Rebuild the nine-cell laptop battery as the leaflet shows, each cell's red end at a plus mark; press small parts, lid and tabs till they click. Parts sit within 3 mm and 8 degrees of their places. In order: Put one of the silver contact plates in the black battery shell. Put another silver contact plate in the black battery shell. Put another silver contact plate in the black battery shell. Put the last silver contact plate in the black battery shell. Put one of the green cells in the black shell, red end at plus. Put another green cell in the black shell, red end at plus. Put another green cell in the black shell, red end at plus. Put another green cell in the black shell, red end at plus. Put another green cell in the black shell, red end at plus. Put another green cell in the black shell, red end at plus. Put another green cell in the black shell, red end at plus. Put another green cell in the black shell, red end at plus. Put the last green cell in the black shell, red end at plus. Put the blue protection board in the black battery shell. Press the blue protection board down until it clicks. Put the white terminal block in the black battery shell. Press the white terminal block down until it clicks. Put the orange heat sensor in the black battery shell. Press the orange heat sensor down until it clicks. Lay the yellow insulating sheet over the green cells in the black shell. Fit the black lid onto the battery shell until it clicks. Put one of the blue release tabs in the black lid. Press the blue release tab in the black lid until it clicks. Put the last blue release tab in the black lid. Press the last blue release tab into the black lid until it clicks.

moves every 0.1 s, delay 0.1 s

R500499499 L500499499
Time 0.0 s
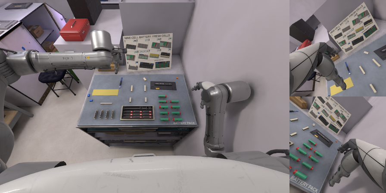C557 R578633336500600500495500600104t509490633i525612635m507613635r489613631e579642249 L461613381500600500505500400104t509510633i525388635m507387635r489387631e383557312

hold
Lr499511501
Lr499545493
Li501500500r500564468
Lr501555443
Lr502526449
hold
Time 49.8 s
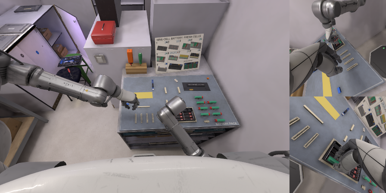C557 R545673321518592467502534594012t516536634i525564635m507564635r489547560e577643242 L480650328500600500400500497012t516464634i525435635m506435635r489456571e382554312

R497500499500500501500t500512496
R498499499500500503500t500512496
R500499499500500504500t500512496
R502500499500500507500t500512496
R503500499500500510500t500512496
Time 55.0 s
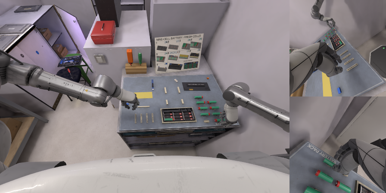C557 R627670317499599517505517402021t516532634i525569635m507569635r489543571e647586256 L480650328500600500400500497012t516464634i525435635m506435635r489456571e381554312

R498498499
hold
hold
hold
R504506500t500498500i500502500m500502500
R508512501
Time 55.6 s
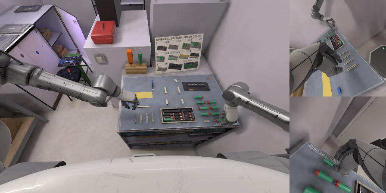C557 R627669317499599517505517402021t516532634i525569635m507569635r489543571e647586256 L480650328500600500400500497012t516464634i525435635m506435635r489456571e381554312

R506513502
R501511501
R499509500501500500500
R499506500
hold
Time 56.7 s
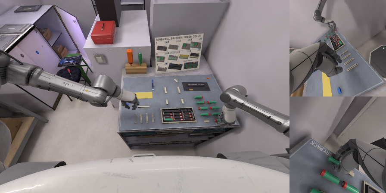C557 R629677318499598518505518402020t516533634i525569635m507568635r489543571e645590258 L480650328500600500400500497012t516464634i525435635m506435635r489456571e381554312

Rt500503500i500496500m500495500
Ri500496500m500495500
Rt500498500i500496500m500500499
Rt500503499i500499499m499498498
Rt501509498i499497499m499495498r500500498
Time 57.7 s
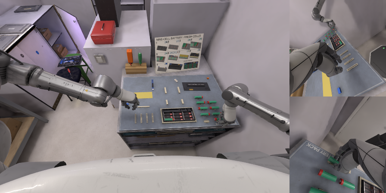C557 R626672318501598518493518402013t516536634i525565635m507564635r489543567e645588257 L480650328500600500400500497012t516464634i525435635m506435635r489456571e381554312

R451486503502545503500t501513496r500501497e492519492
R450492504502548503500t501513496r500501497
R451495504502549502500t501513496r500501497
R452497503503549502500t501513496r500501497
R454498503504549501500t501513496e483531477
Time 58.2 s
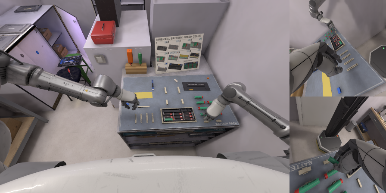C557 R602666321514598516422521442013t516536634i525564635m507564635r489545562e642596251 L480650328500600500400500497012t516464634i525435635m506435635r489456571e381554312

R455498504504549501500t500513496r500501498e477536476
R454499504504549500500t500513496r500502499e470540477
R454499504503549499500t500513496e461545480
R454499505503549499500t500513496r500501500e450549483
R454500505504549498500t500513496e438551488
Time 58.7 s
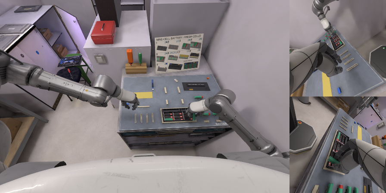C557 R579666323524597503406523527013t516535634i525564635m507564635r489547560e629616240 L480650328500600500400500497012t516464634i525435635m506435635r489456571e381554312

R453500505503549497500t500513496e428549494
R452500505502549496500t500513496e419544501
R451501506501547496500t500513496
R453502505501543496500t500513496
R459504504501537496500t500513496e447514515
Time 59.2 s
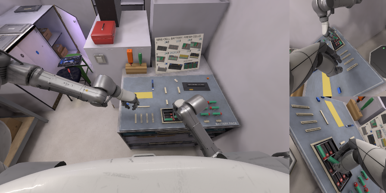C557 R555667325523596482464525590013t516535634i525564635m507564635r489547560e591639237 L480650328500600500400500497012t516464634i525435635m506435635r489456571e382554312

R469507503500528497500t500513496e476505519
R482507502500518498500t500513496e493501516
R493503500t500513496
Rt500513496
Rt500513496
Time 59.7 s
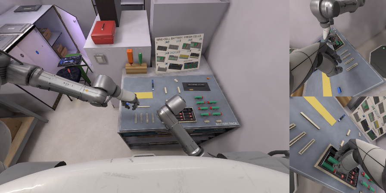C557 R543670326518595475500526597013t516535634i525564635m507564635r489547560e577643243 L480650328500600500400500497012t516464634i525435635m506435635r489456571e382554312

Rt500513496
Rt500513496
Rt500513496
R501500500t500513496
Rt500513496
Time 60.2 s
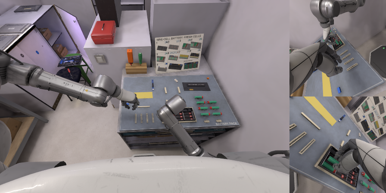C557 R543670326518595475499526597013t516535634i525564635m507564635r489547560e577643243 L480650328500600500400500497012t516464634i525435635m506435635r489456571e382554312

Rt500513496
Rt500513496
Rt500513496
R501500499t500513496
R501504499t500513496
R501508498500501500500t499513496
R500507498t499513496
R499504499t499513496
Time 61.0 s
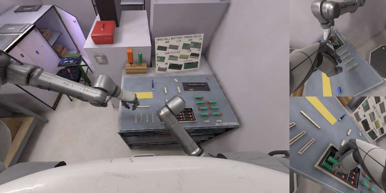C557 R544672326518595475500526597013t516535634i525564635m507564635r489547560e577643243 L480650328500600500400500497012t516464634i525435635m506435635r489456571e382554312

R499502499t499513496
R498500499501500501500t499513496m499493497
R498499499501500502500t499513496
R499499499500500504500t499513496
R501500499499500508500t499513496
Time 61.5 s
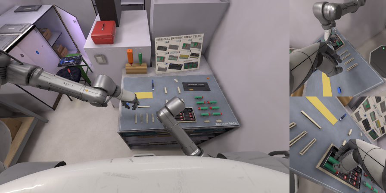C557 R543673326517595475500525597013t516535634i525564635m506564635r489547560e577643242 L480650328500600500400500497012t516464634i525435635m506435635r489456571e382554312

R503500499500500510500t499513496
R504500499500500510500t499513496
R503501499500500509500t499513496
R502502499t499513496
R501503499t499513496
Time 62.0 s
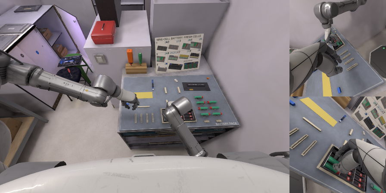C557 R543674326502597474495526596013t516535634i525564635m506564635r489547560e578643238 L480650328500600500400500497012t516464634i525435635m506435635r489456571e382554312

R501502499500500499500t499513496
Rt499513496
Rt499513496
Rt498513496
R500500499t499510497i499495498m500495498
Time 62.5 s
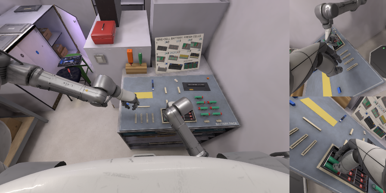C557 R543675326501597474495526596013t516535634i525564635m506564635r489547560e579643238 L480650328500600500400500497012t516464634i525435635m506435635r489456571e382554312

Rt500503499i500498499m500498499
Rt500499500i500501500m500501500
hold
Ri500501500m500501500
Rt500499500i500502500m500502500
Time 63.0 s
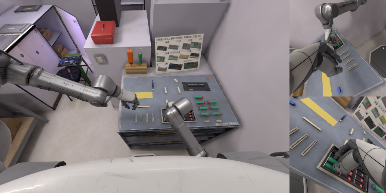C557 R543675326501597474495526597014t516534634i525565635m506564635r489547560e579643238 L480650328500600500400500497012t516464634i525435635m506435635r489456571e382554312

Rt500497500i500503500m500503500
Rt500498500m500504500
hold
hold
R501497499m500503501
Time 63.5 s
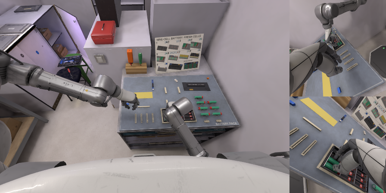C557 R543675326501597474495526597019t516532634i525568635m506567635r489547560e579643238 L480650328500600500400500497012t516464634i525435635m506435635r489456571e382554312

R505486500501500500500
R513476500502500500500i500501500r500499502
R531476500504500500500r500498506
R548482500506500500500r500497507
R557489499508500501500r500498507
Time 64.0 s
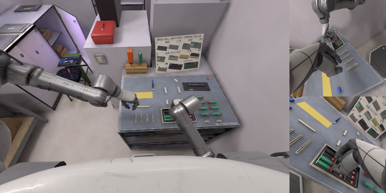C557 R552667327501598479495521598021t516532634i525569635m506570636r489545564e583642237 L480650328500600500400500497012t516464634i525435635m506435635r489456571e382554312

R559494500509500501500r500499505
R560498500509500500500r500500504
R560500500509500500500r500500502
R559501500509501500500
R558502500509501500500
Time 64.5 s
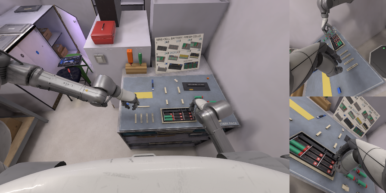C557 R584665328500600494495506600021t516532634i525569635m506570636r489544571e601634224 L480650328500600500400500497012t516464634i525435635m506435635r489456571e382554312

R554504500508500500500
R548506500507500500500
R535508499505501500500
R523509499503501500500
R511506499502500500500
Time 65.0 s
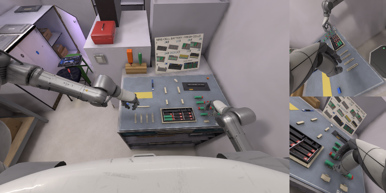C557 R608668329499600506495494600021t516532634i525569635m506570636r489544571e612626214 L480650328500600500400500497012t516464634i525435635m506435635r489456571e381554312

hold
hold
R499499499
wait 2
R499499499
R498499499
hold
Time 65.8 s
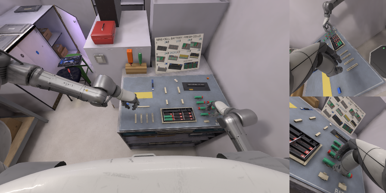C557 R610669329499600507495493600021t516532634i525569635m506570636r489544571e613625213 L480650328500600500400500497012t516464634i525435635m506435635r489456571e381554312

hold
hold
R494505500t500498500i500502500m500502499
R490512500500500499500
R492514500
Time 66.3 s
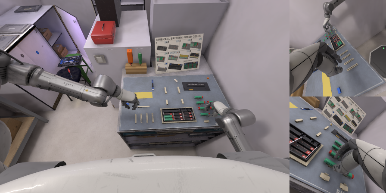C557 R608671330499600507495493600023t515531634i525570635m506570635r489544571e612626214 L480650328500600500400500497012t516464634i525435635m506435635r489456571e381554312

R497512500
R499509500
R500506500
hold
hold
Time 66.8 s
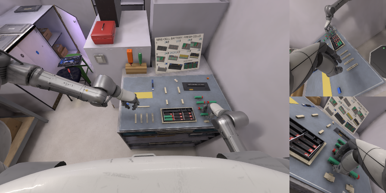C557 R607677330500600507495493600025t515530634i525571635m506572635r489544571e609628214 L480650328500600500400500497012t516464634i525435635m506435635r489456571e382554312

hold
Rt500503500i500498500m500498500
Rt501504500i500496500m500496500
hold
Rt501503500i500496500m500496500
Rt500503500i500496500m500496500
Rt500498500i500496500
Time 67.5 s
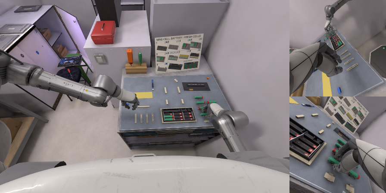C557 R607677330500600507495493600017t516534634i525566635m506567635r489544571e609628214 L480650328500600500400500497012t516464634i525435635m506435635r489456571e382554312

Ri500495500m500496500
Rt500501500i500499500m500501500
Rt501508499i499498499m500499499r500500499
Rt501513497i499496498m500497498r500500497
Rt501514496i499494498m500494498
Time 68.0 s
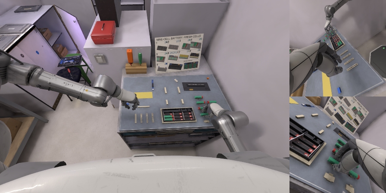C557 R607677330500600507495493600014t516535634i525564635m506565635r489544570e609628214 L480650328500600500400500497012t516464634i525435635m506435635r489456571e382554312

Rt501513496i499493497m500494498r500500497
R496492499t501512496i499492497r500500497
R489478499499500499500t501512496r500500497
R472472500498500498500t501513496i499493498m500494498r500500497
R451478502496501496500t500513496r500501497
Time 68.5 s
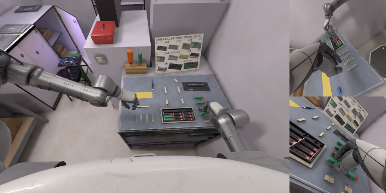C557 R604671330501600506495494600012t516536634i526564635m507564635r489544565e609628214 L480650328500600500400500497012t516464634i525435635m506435635r489456571e381554312

R437487502494501495500t500513496r500501497
R431492503494501494500t500513496r500501497
R430496503494500494500t500513496
R430499503493500494500t500513496m499494497r500501498
R433501502493500495500t500513496
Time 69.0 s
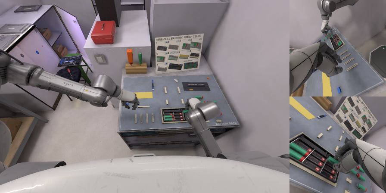C557 R571666331511599496497504600012t516536634i526564635m507564635r489545561e592638225 L480650328500600500400500497012t516464634i525435635m506435635r489456571e382554312

R437503502494500496500t500513496r500502499e468509533
R448506501496500497500t500513496e483504530
R464509501497500497500t500513496e492502523
R479508500t500513496e497500515
Rt500513496
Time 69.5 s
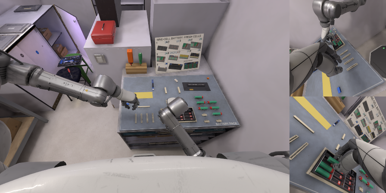C557 R544669332519598488498513599012t516536634i526564635m507564635r489547560e578643240 L480650328500600500400500497012t516464634i525435635m506435635r489456571e382554312

Rt500513496
Rt500513496
Rt500513496
Rt500513496
Rt500513496
R501500499t500513496
Rt500513496
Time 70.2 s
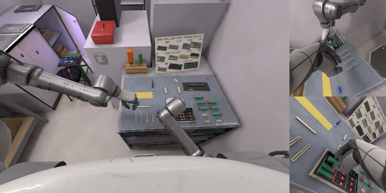C557 R543670332518598488498513599012t516536634i526564635m507564635r489547560e578643241 L480650328500600500400500497012t516464634i525435635m506435635r489456571e382554312

Rt500513496
R501499499t500513496
R501499499499500500500t500513496
R501500499t500513496
R500504499t500513496
R501507499t500513496
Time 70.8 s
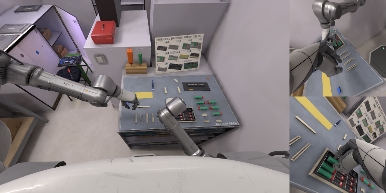C557 R543670332518597487498514599012t516536634i526564635m507564635r489547560e578643242 L480650328500600500400500497012t516464634i525435635m506435635r489456571e382554312

R501507499t499513496i499494498
R500505499t499513496
R498502498t499513496
R497500499t499513496
R498499499500500502500t499513496
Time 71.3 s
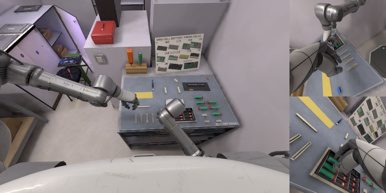C557 R543674331518597487498514599012t516536634i526564635m507564635r489547560e578643241 L480650328500600500400500497012t516464634i525435635m506435635r489456571e382554312

R499499499500500505500t499513496
R501499499500500508500t499513496
R503500499500500510500t499513496
R504501499500500510500t499513496
R503500499500500509500t499513496
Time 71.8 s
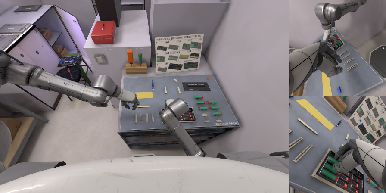C557 R542674331508599486496514599012t516536634i526564635m507564635r489547560e579643238 L480650328500600500400500497012t516464634i525435635m506435635r489456571e382554312

R502501499t499513496
R502501499500500500500t499513496
R501501499t499513496
R500500499t499513496
Rt499513496
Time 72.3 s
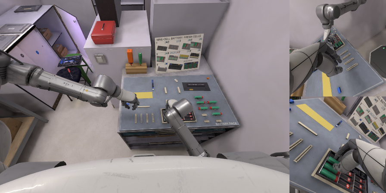C557 R543675332501599486495514599012t516536634i526564635m507564635r489547560e580642237 L480650328500600500400500497012t516464634i525435635m506435635r489456571e382554312

Rt499513496
Rt499513496
Rt499507498i499497499m500497499
Rt500501500i500499500m500499500
Rt500499500i500501500m500501500
hold
Rt500499500i500502500m500502500
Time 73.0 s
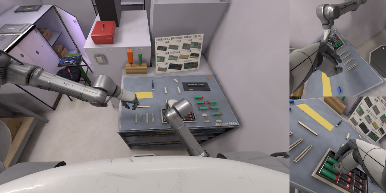C557 R543675332501599486495514599013t516535634i526564635m507564635r489547560e580642237 L480650328500600500400500497012t516464634i525435635m506435635r489456571e382554312

Rt499497500i500505500m500504500r500498505
Rm500504500
Rr500499506
R504494499r500499505
R511482499501500500500m500502501
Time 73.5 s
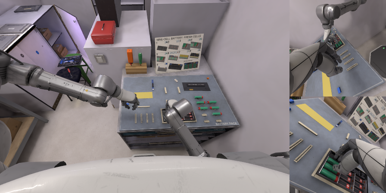C557 R543674331501599486495514599021t516532634i526569635m507568634r489545566e580642237 L480650328500600500400500497012t516464634i525435635m506435635r489456571e382554312

R525476499502500500500r500498503
R544480498503500500500r500499502
R558487497503500501500r500499502
R563492498504500501500
R565496498504500500500r500500501
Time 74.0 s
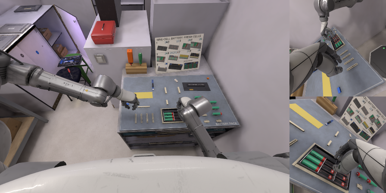C557 R564665331500600490495509599021t516532634i526569635m507570635r489543570e592639233 L480650328500600500400500497012t516464634i525435635m506435635r489456571e382554312

R564498497505500500500
R564499497505500500500
R564500497505500500500
R564501498505501500500
R564502498505501500500
